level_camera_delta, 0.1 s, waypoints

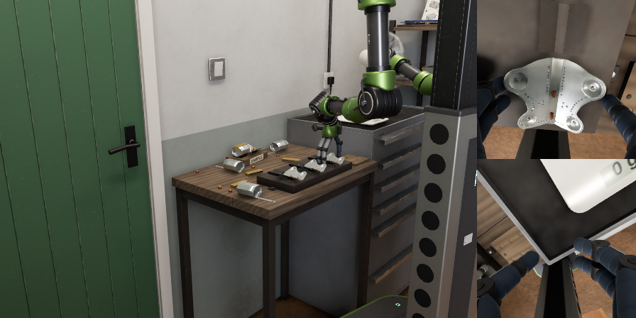R 559 370 1945, 0 100 0, 95 0 31, 39, tips 0 -29 145, 12 28 146, -12 28 146. L 353 510 1745, 0 100 0, 69 0 73, 105, tips 0 62 145, 12 -61 146, -12 -60 146. Base. Camera 558, -1 28 96, 100 2 0

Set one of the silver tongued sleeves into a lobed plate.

R500500500500500500499t500500500i500499500m500499500 L500475500500500500501t500500500i500500500m500500500 B500500500
